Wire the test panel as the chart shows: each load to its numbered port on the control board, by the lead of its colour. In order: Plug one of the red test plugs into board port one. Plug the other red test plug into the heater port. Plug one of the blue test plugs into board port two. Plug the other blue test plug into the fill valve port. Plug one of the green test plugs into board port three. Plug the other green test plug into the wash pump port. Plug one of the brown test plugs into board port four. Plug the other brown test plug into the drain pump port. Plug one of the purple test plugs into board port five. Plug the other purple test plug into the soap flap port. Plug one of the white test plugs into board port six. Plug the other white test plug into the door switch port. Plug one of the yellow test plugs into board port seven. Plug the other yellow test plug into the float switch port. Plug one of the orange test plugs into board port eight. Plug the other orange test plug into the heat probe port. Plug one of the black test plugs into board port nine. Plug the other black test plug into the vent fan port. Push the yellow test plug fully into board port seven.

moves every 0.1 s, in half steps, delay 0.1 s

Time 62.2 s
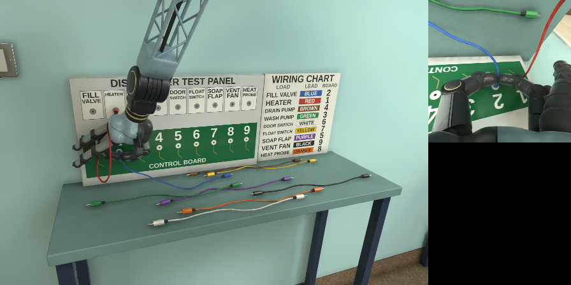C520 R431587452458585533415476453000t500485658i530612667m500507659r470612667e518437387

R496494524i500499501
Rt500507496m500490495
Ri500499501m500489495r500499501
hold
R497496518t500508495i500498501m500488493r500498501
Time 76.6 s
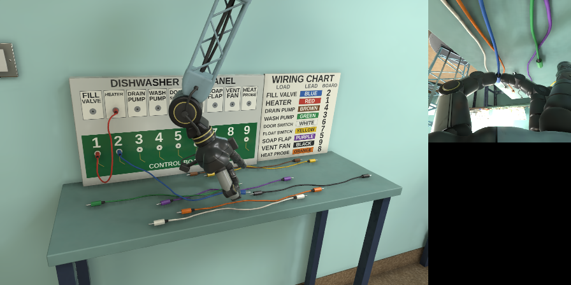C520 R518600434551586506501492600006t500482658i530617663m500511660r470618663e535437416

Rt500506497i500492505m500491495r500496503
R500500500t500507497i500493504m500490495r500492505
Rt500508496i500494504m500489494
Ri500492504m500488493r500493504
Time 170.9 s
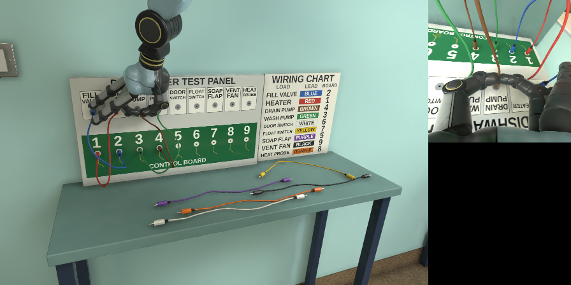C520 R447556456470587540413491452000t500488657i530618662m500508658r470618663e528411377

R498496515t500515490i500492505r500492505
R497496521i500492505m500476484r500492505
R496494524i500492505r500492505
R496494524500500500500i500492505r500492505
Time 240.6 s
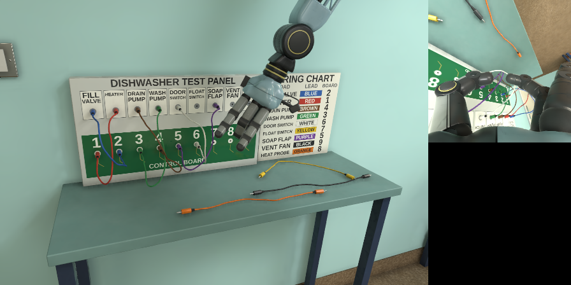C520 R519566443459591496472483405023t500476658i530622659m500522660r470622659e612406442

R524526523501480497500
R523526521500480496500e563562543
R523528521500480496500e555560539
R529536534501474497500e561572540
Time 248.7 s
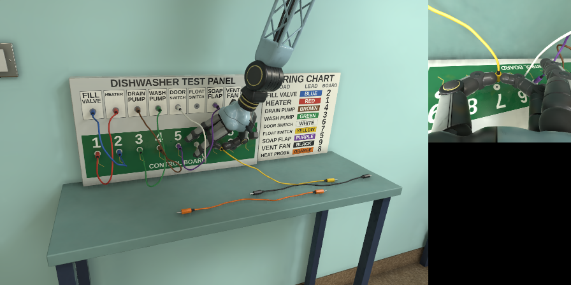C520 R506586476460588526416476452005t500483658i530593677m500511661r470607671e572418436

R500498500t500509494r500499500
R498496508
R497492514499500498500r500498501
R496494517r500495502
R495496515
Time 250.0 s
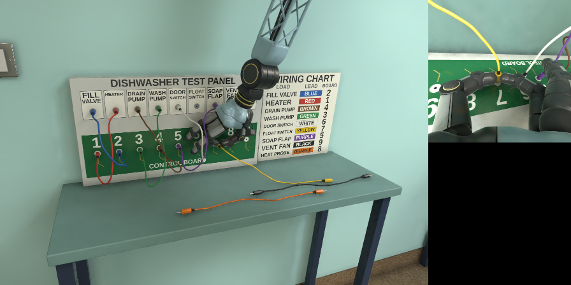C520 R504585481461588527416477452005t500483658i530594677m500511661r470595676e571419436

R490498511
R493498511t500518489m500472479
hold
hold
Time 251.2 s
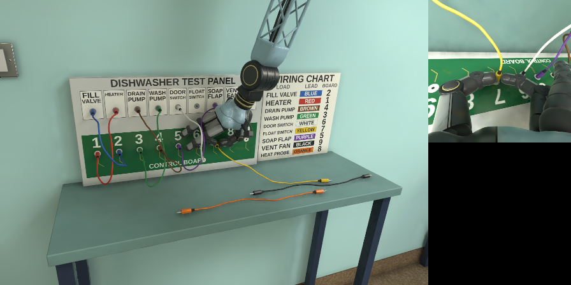C520 R503586479459586530416476452010t500481658i530618662m500515659r470617663e568419435

R503512486504504502500t500517491i500494505m500473485r500496503
Rt500518490m500474484r500492506
R500502496i500492506r500495504
R498500501i500492505r500498501
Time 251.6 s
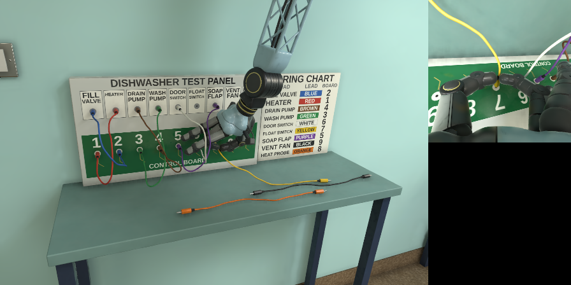C520 R504588477458585533415476454002t500483659i530615665m500508659r470611668e566420434

R497498502t500519487i500492505r500499500
R497494507501498502500t500522486i500492505m500477485r500499501
R496490509t500522485i500492505r500494503
R495490515i500492505r500494504
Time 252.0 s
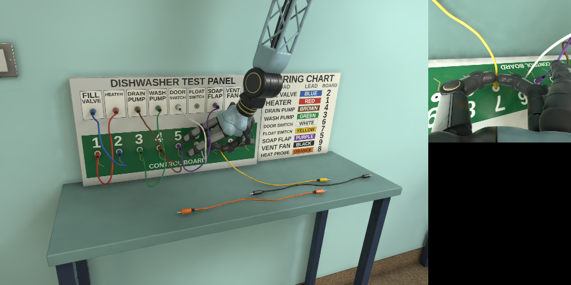C520 R504588477458585532415475454000t500482661i530605671m500504657r470609669e567420435

R491492520t500523484i500492504
R491490523r500496502
R489488528r500499500
Ri500497501r500499500
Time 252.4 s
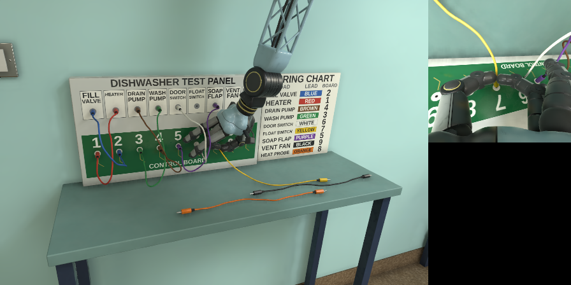C520 R504588478458585532415475454000t500482661i530597675m500504656r470602674e568420436

Rt500521486m500482489r500497501
Rt500518487i500499500m500482489
Rt500516489i500502499m500485492r500497501
Rt500514491i500505498m500488494r500500499
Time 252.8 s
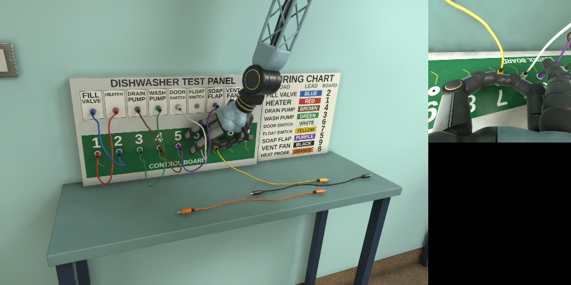C520 R503586481457584533415475453000t500485660i530594676m500502656r470599675e568420436

Rt500512493i500507497m500492497r500504498
Rt500509494i500509496m500495499r500507496
R498498501t500507495i500509495m500498501r500509495
R498494501t500507496i500509494m500499502r500509495
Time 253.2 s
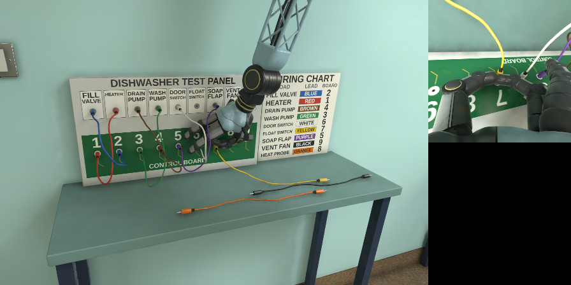C520 R503586481457584533415475453000t500484660i530603672m500502656r470603672e568420436

R499492498t500504496i500509494m500502502r500509495
R501492497t500498498i500512492m500510503r500511493
R500496493t500493497i500514490m500518503r500513490
R501500490t500491499i500511491m500517502r500511491
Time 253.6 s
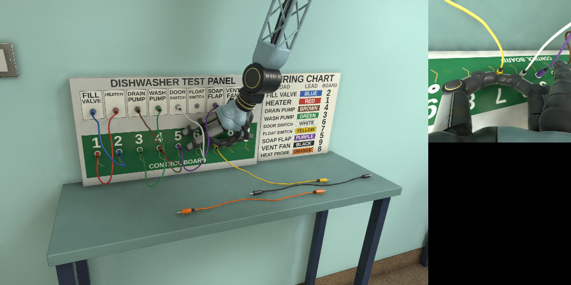C520 R503585481457584533415475453000t500484659i530614665m500506658r470614666e569419435

R502506485i500506495
R503512482t500496500
R504516483i500503498
R504518488i500501499
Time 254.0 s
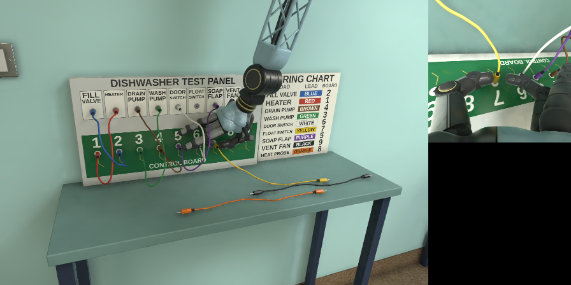C520 R503587478457584533415475453023t500476658i530624658m500522660r470624657e567420434

R503514493
R501508497i500501499
R500504500
hold
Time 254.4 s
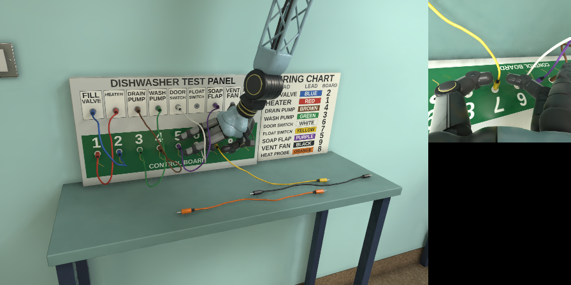C520 R503589476457584533415475453024t500475658i530623658m500522660r470624657e566421435

hold
hold
Rt500503500m500498500
R499500498t500505500m500495500
Rt500505500
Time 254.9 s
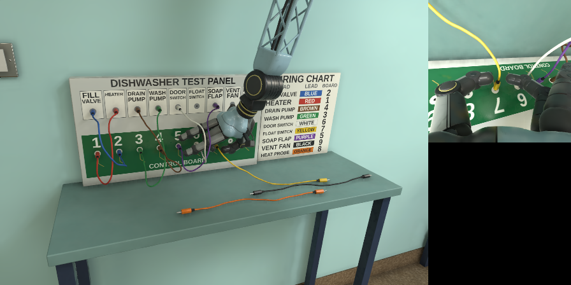C520 R503589476457584533415475453020t500477658i530623658m500521660r470624657e566421435

Rt500504500m500495500
Rt500503500m500495500
Rt500503500m500495500
Rt500504499m500495500
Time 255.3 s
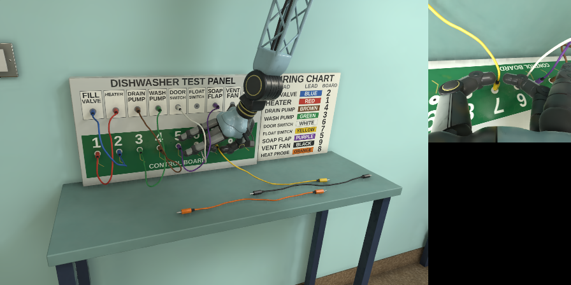C520 R503589476457584533415475453010t500481658i530623658m500514660r470624657e566421435

Rt500504499m500495500
Rt500504500m500495500
Rt500504500m500495500
Rt500499500m500495500
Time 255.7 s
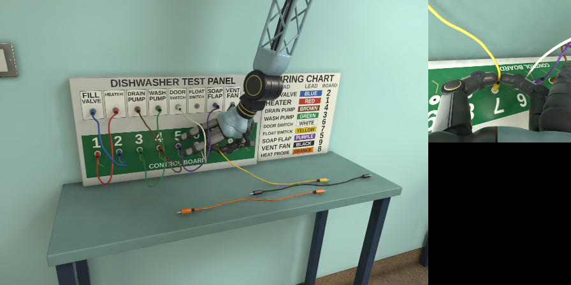C520 R503589476457584533415475453002t500485658i530623658m500510661r470624657e566421435

Rm500494500
Rm500494499
Rt500504498i500501499m500495497
R500498504t500510495i500498502m500489492r500494505
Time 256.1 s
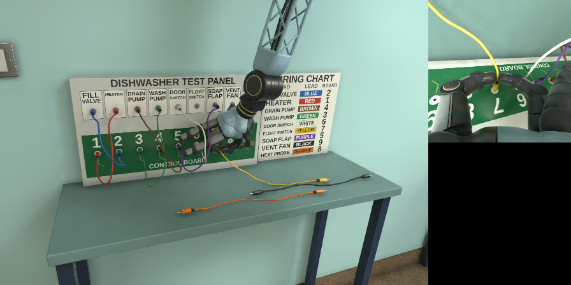C520 R503589476457584533415475453001t500483659i530623659m500507661r470624657e566421435

R500496504t500511495i500493506m500487491r500493506
R500494504t500511495i500491508m500486491r500493506
R500492507t500511494i500491507m500484490r500492506
R499492510t500513493i500493505m500481488r500492506
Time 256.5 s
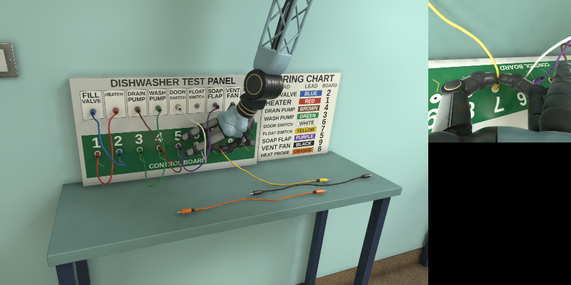C520 R504588477457584533415475453000t500485658i530614666m500507660r470616664e566420435

R497494514t500514492i500493505m500479486r500492506
R497494514t500515491m500477484r500492505
R495494518t500517490i500496502m500475482r500493505
R492494521i500499500r500495503
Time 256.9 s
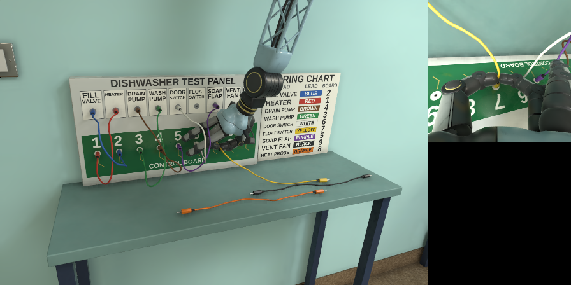C520 R504587478458584533415475453000t500486657i530607671m500507659r470607671e567420435

R493494526t500516490i500499501
Ri500495503r500500499
Ri500496502r500499500
Ri500501499r500497502
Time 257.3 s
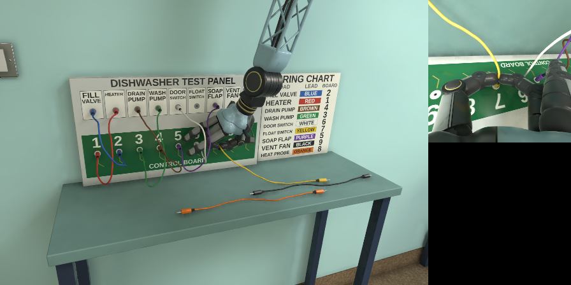C520 R504587478458584533415476453000t500487657i530600675m500507659r470604672e567420435

Rr500494503
hold
Rr500498501
R495494522r500498501e510504508
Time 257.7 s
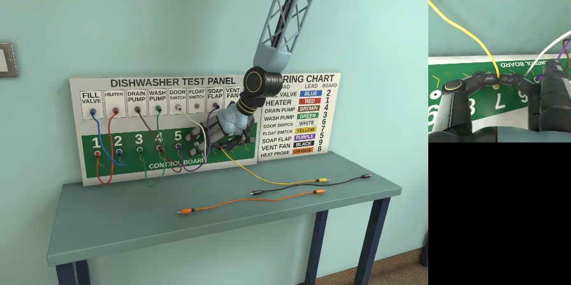C520 R504587478457584533415476453000t500487657i530602674m500507659r470598675e567420435

R499494522e513500509
R499496522500500500500e513502509
R497500521e510502508
R494500520
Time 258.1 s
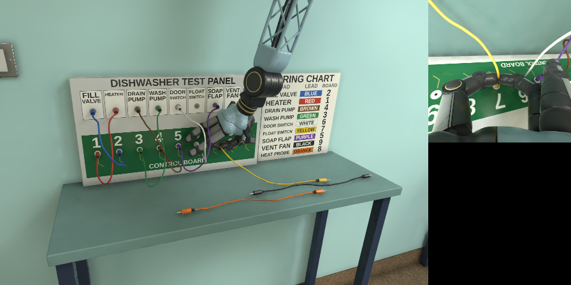C520 R504588478458584533415476453000t500487656i530602674m500507659r470597676e567420435

R490498518
R490496518
R490492518
R493490519
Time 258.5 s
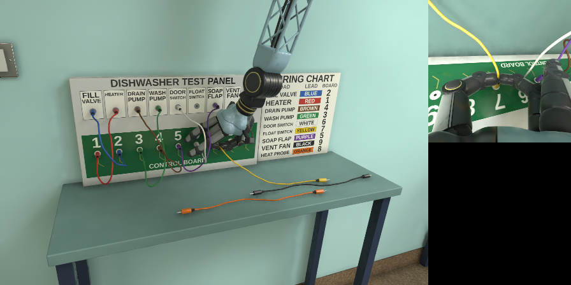C520 R503588478458584533415476453000t500487656i530602674m500507659r470597676e567420435

R496490519
R498490520
R499494522
hold
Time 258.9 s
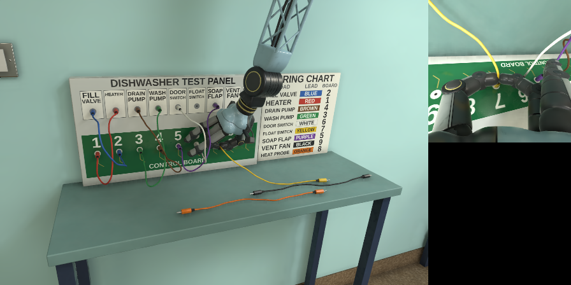C520 R504587478458584533415476453000t500487657i530602674m500507659r470597676e567420435

R493494523
hold
R492492521
hold
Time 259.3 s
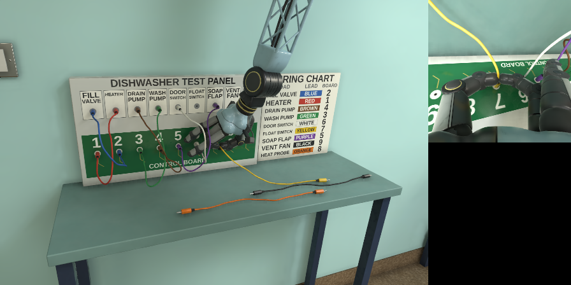C520 R504587478458584533415476453000t500487657i530602674m500507659r470597676e567420435

hold
R495496515
R495498508
R496498505
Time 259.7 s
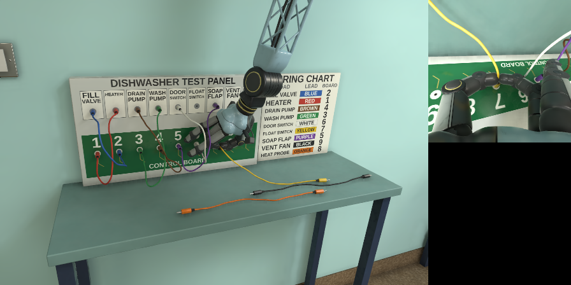C520 R504588478458584533415476453000t500487657i530602674m500507659r470597676e567420435

R498498504t500515491m500475483
R499498503t500509494m500484489r500507496
R499496503t500498499i500512492m500501497r500519488
Rt500490502i500518487m500513501r500521487
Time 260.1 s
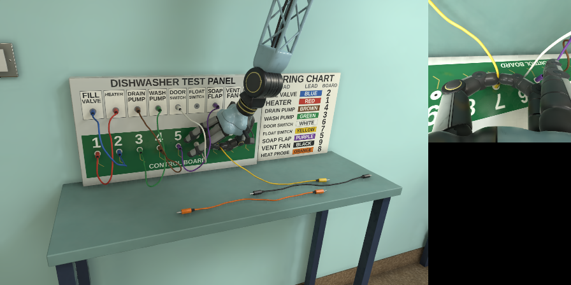C520 R504587478458584533415476453000t500486657i530604673m500508659r470604672e567420435

Rt500489502i500517488m500515501r500518487
Rt500490501i500510492m500514501r500512491
Rt500496500m500506501
Ri500506495m500501501
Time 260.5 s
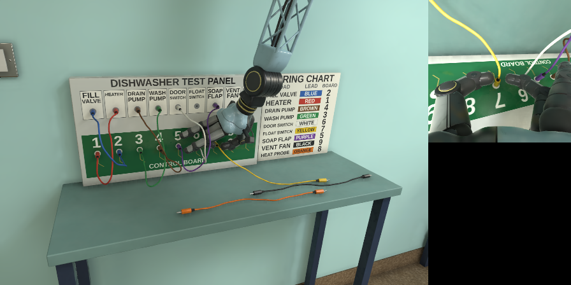C520 R503587478457584533415476453024t500476658i530620661m500523660r470621660e567420435

Rm500499500r500504496
hold
R501500497m500499500
Rr500504496
hold
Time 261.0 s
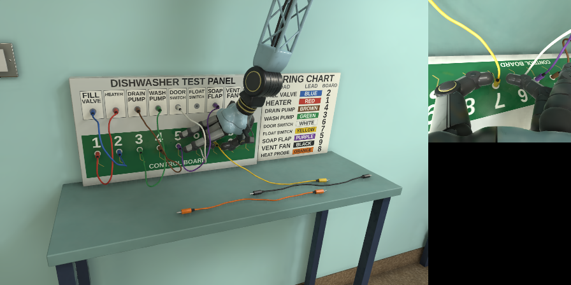C520 R503587478457584533415476453023t500476658i530624657m500522660r470622660e567420435

hold
Rt500503500m500496500r500503497
R501500497t500502499m500497498
Rt500507497i500497502m500489495r500500499
R501500497t500502500i500500499m500498500r500504497
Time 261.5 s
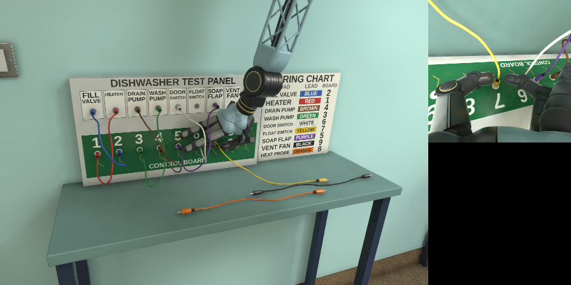C520 R504587478457584533415476453018t500477657i530624657m500519659r470621660e567420435

R501502497t500502499i500499500m500497499r500504497
R501504494t500506497i500495504m500491496r500501499
R501504494t500501501i500502499m500499502r500503497
R501502494t500503502m500499503
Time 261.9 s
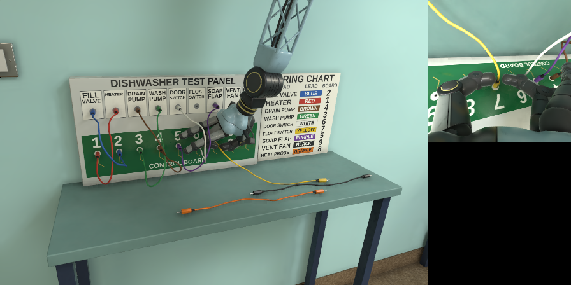C520 R504588477457584533415476453005t500482655i530621660m500511656r470621660e567420435

R502502499t500503503m500499504
R499500503t500504501m500496501
R498498504t500505500m500495500
R498496504t500505500m500495500
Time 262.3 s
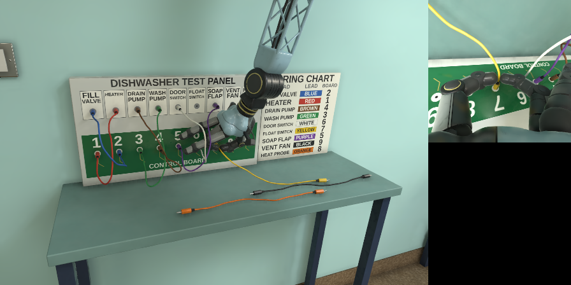C520 R504588477458584533415476453002t500485658i530625657m500510660r470624657e567420435

R498494508t500505500m500494500
R499494513t500505497i500499501m500491495r500498502
R496496517t500512492i500495504m500481487r500493506
R494496520t500517488i500492507m500473480r500493506
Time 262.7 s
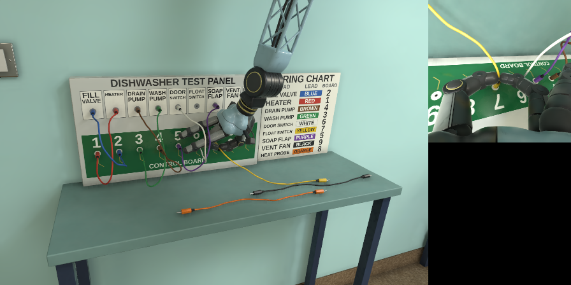C520 R504587477458584533415476453000t500487658i530624657m500508661r470623658e567420435

R492494521i500493506r500492506
R493492526i500492506r500492506
Ri500491506m500475484r500492506
Ri500493505r500492505
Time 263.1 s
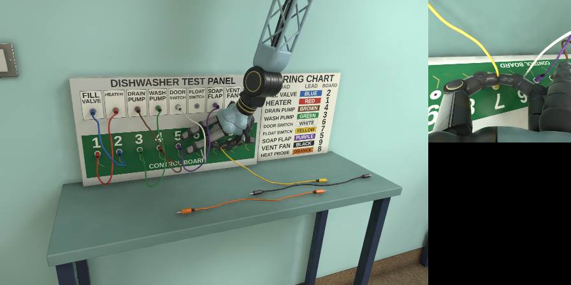C520 R504587478458585532415476453000t500489656i530614666m500507658r470613666e567420435

Ri500492505r500492505
Ri500492505r500492505
Rr500492505
Ri500495503r500494503
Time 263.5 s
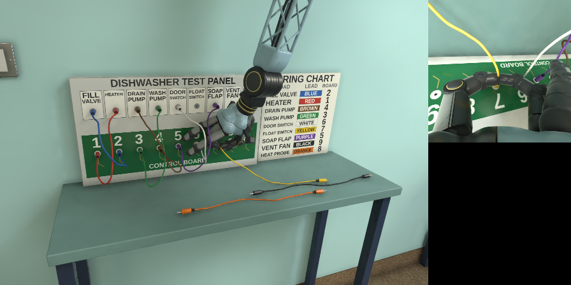C520 R504587478458584533415476453000t500489656i530604672m500507658r470604672e567420435

R494494525
R499496524
R498498523i500498501r500497501
R495500522
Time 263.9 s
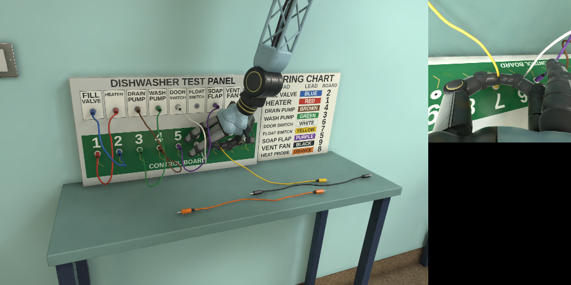C520 R504587478458584533415476453000t500489656i530601674m500507658r470598675e567420435

R492500521r500497501
R490498518i500499500r500498501
R490496514
R490492514i500498500
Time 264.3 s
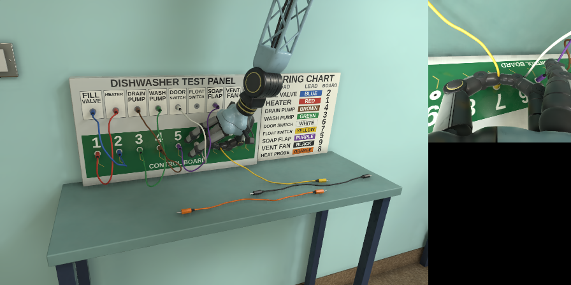C520 R503588479458584533415476453000t500489656i530599675m500507658r470595676e567420435

R492490514i500497501
R496488517t500514492i500497501m500477486
R499492517t500512493i500499500m500480488r500502499
R500496519t500510495i500502499m500483491r500504498
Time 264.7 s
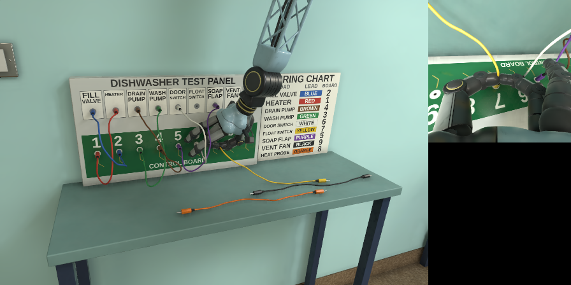C520 R503587478458584533415476453000t500489657i530596676m500506659r470595676e567420435

Rt500508496i500506497m500487493r500506497
R494496520t500505497i500508496m500490495r500508496
R491494520t500503498i500509495m500493497r500510495
Rt500502499i500510494m500495499r500511494
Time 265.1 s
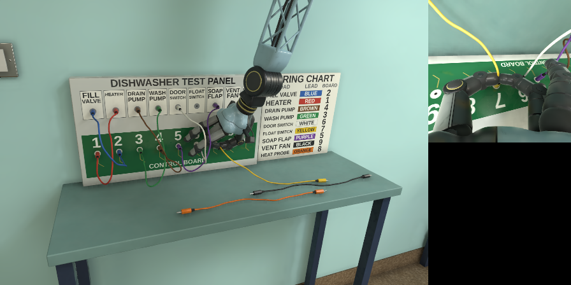C520 R504587479458585533415476453000t500488657i530602672m500507659r470602673e567420435

Rt500503499i500509495m500494498r500509494
hold
Rt500505498i500504498m500492497
R493498516
